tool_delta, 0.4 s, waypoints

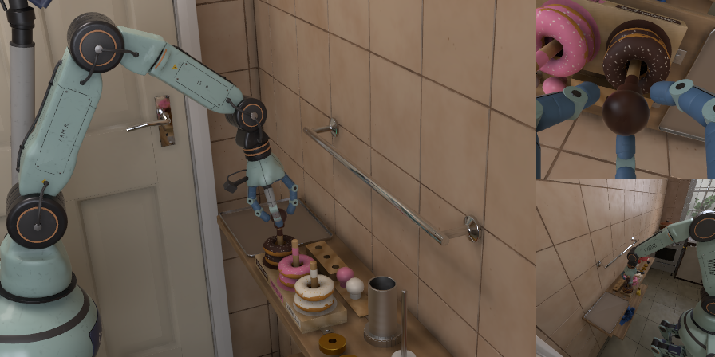R -29 755 1503, 22 98 -3, -3 4 100, 48, tips 0 -32 146, 28 15 147, -28 16 146. Base. Camera 903, -3 40 91, 100 7 0

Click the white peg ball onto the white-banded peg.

R484492462500500500502t500499500i500500500m500500500 B500500500
